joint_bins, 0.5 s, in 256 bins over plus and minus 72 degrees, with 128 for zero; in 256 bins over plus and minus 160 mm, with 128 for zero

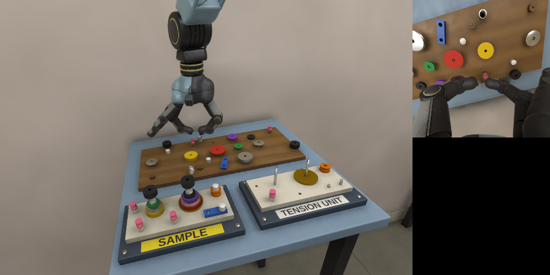R joints 17 41 4 94 0 43 -54, 762 -175 63, 4 3 -100, 77 63 5, 15, tips 0 -20 158, 30 125 157, 0 18 161, -30 124 157. Torso joints 524. Base. Camera 307 201 382, 64 -59 -50, -71 -70 -8

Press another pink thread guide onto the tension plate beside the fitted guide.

127 130 128 125 127 129 127 24 128 128 128 128 128 128 128 128 128 128 128 128 128 128 128 128
